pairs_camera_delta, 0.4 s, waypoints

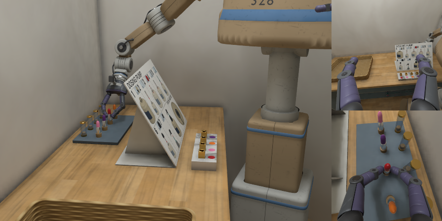R -226 15 1414, -19 91 -36, -95 -8 30, 13, tips 0 -14 146, 0 15 147. L 367 -229 780, -97 10 21, 18 -27 95, 126, tips 0 75 146, 0 -74 147. Base. Camera 1354, -1 -95 -30

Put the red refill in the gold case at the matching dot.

R: position x=-3 y=-42 z=-34 rotation rx=-2.1 ry=-1.7 rz=+0.1 grip=-13 thumb thumb_x=+0 thumb_y=+22 thumb_z=-12 index index_x=+0 index_y=-33 index_z=-19 | L: position x=+1 y=+0 z=+0 rotation rx=+0.0 ry=+0.0 rz=+0.1 | base forward=+0 left=+0 turn_left=+0.0
